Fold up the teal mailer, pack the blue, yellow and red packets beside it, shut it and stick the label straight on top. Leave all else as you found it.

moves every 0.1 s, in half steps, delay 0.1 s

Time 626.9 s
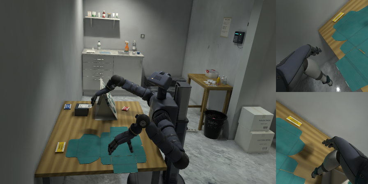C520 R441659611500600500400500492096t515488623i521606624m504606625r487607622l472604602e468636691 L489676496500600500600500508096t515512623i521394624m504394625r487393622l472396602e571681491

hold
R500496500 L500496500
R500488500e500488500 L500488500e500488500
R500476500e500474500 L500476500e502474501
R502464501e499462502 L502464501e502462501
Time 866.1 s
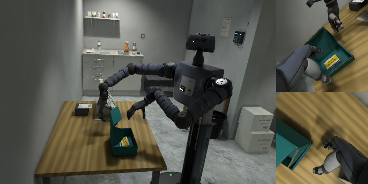C520 R459679605567574499429564471080t515499624i521594625m504595626r487595621l472596607e493602671 L510657572496600500600504507090t515506624i521401626m504401625r487400622l472401605e568625501

L513392498501512503500
L492398494502512501500
L455426483500514500500
L424462473499514502500
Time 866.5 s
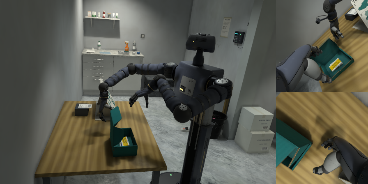C520 R459679605567574499429564471080t515499624i521594625m504595626r487595621l472596607e493602671 L510635572494600501600506497090t515506625i521401626m504401625r487400622l472401605e565614498

L410506470501512503500
R500500500 L409542472500512504500e502508501
L414564475500512504500
L426568477500512504500
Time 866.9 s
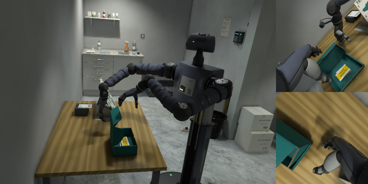C520 R459679605567574499429564471080t515499624i521594625m504595626r487595621l472596607e493602672 L491638566493600501599507488090t515506625i521401626m504401625r487400622l472401605e565611498

L456548485
hold
hold
hold
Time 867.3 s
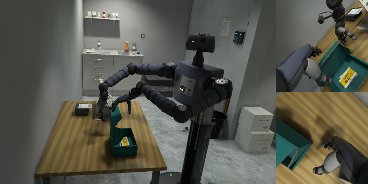C520 R459679605567574499429564471080t515499624i521594625m504595626r487595621l472596607e493602672 L483646563492600501598508484090t515506625i521401626m504401625r487400622l472401605e565615499

hold
hold
L505510503500502500500
L512520504
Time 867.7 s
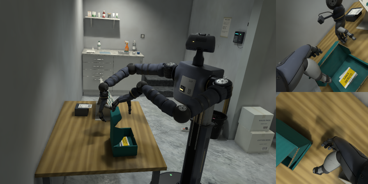C520 R459679605567574499429564471080t515499624i521594625m504595626r487595621l472596607e493602672 L484646563491600501598509484090t515506625i521401626m504401625r487400622l472401605e565615499

L516522504
L518520505
L533524506
L549528510
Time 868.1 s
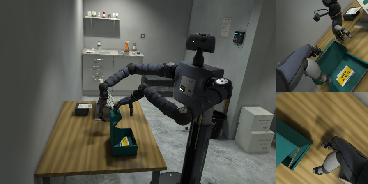C520 R459679605567574499429564471080t515499624i521594625m504595626r487595621l472596607e493602672 L487651565491600501598509483090t515506625i521401626m504401625r487400622l472401605e566618498

L561526512
L565526514
L563530513e524522485
L559534513e524522488
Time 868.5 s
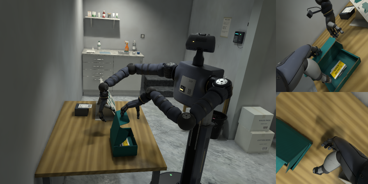C520 R459679605567574499429564471080t515499624i521594625m504595626r487595621l472596607e493602672 L500656567491600501598509483091t515506625i521399625m504401625r487400622l472401605e571623496

L555538511i500502500e525526491
L553542510e526528494
L552546509m501502501
R501500494 L547548509501500498500i500499500m501503501
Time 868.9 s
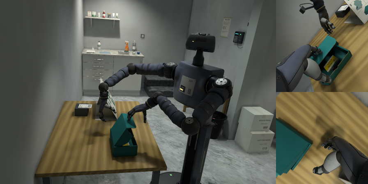C520 R459679605567574499429564471080t515499624i521594625m504595626r487595621l472596607e493601672 L511664570491600501598510483090t515506625i521402625m504399625r487400622l472401605e577629493

R507508470502500496500 L543554509
R513516441505498491500 L540558510
R517522425504496488500 L536560508
R516520427504496488500 L531556505e524526502
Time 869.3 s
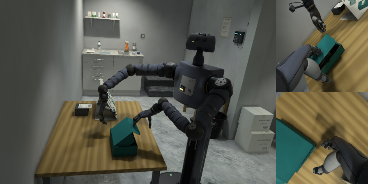C520 R461681597570571501432567472080t515499624i521594625m504595626r487595621l472596607e491603666 L521676572491600502598509483090t515506625i521400625m505401625r487400622l472401605e583636493

R511512454 L519536503
L506512501m499499500
hold
hold
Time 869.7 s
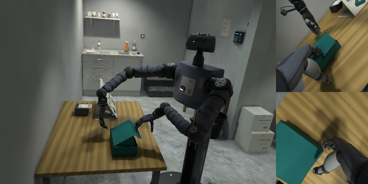C520 R463683589573569503435570472080t515499624i521594625m504595626r487595621l472596607e488606657 L524682572491600502598509483090t515506625i521401625m504401626r487400622l472401605e587640494

R511508472e496498482
R520518441e491506457
R525522427e493512449
R524522429
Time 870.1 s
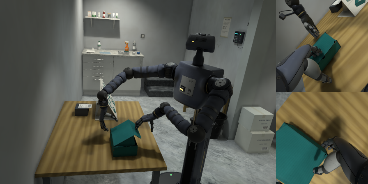C520 R466685581573569503435570472080t515499624i521594625m504595626r487595621l472596607e488606652 L524682573491600502598509483090t515506625i521401625m504401626r488400622l472401605e587640494

R525522432
R525522436499502502500
R525520452497504505500
R524518472497504510500 L504502502
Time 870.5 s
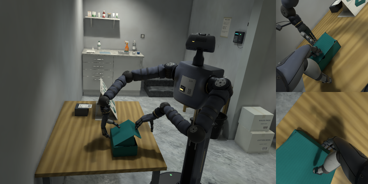C520 R471690567572569502434570472080t515499624i521594625m504595626r487595621l472596607e487610641 L524682572491600502598509483090t515506625i521401625m504401626r488401622l472401605e587640494

R519512490493504517500 L520500518r500499500
R513508500491504520500 L540502535
R507502504494504515500 L550512534
Rt500502500 L548526521
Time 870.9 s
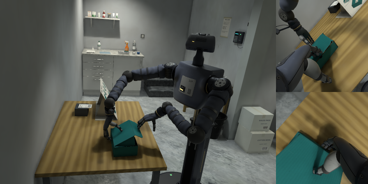C520 R475693565564577497426560471082t515498624i521594625m504595626r487595621l472596607e487610644 L529682577491600502598509483090t515506625i521401625m504401626r488400622l472401605e587642495

L532542508e521518502
Rt499502500 L515552501
Rt500503501 L496548498
L486538497
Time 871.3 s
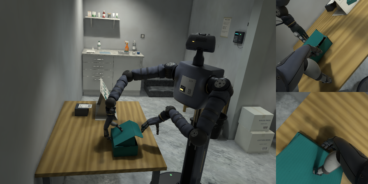C520 R475693565563578497425559472082t515497624i521594625m504595626r487595621l472596607e487610645 L535691579491600502598509483090t515506625i521401625m504401626r488400622l472401605e591647497

R502502501500500500500t500504501 L478522495
R500502500501500498500 L472510494
R498502499501498494500t500504500 L468502492
R500502500502498492500 L465498493
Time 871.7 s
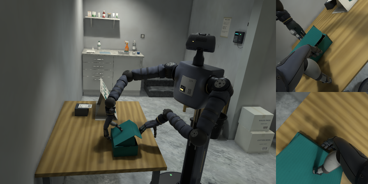C520 R474692565564577497426561472082t515498624i521594625m504595626r487595621l472596607e487610645 L531696578492600502598508483090t515506625i521401625m504401626r488402622l472401605e592647498

R500504500504498493500t500505500 L464492492r499497499e480486499
R500504500504496493500e498498483 L464488492e479482498
R502506501503496495500t500506501 L465486493m500498499r498495499
R503506499502498496500t499506501 L466488491
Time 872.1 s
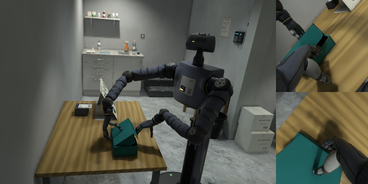C520 R474691564569572500431566472082t516497624i521594625m504595626r487595621l472596607e487610641 L524695576492600502598508483090t515506625i521401625m504402626r488404622l472401605e589645498

L466490491r498494498
Rt499507501 L468492492r498494498
R505508503500500504500 Lm500498500r498493498
R507510504498502508500t499507501 Lr499493498l499498499
